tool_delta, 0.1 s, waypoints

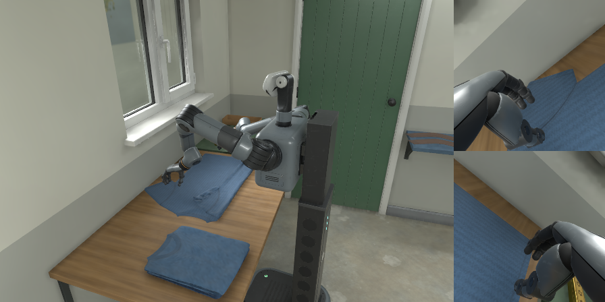R -40 822 1865, -15 99 5, -93 -16 34, 45, tips 17 16 123, 26 77 125, 6 78 125, -15 78 121. L -304 820 1443, -16 99 5, 92 17 -36, 46, tips 17 -15 124, 26 -78 125, 6 -78 125, -15 -78 121. Base. Camera 895, -1 41 91, 100 3 0

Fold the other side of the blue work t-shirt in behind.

R503549517508500501501t500499500i500500500r500500500 L500460516491500500501t500501500i500500500m500500500r500500500 B500500500
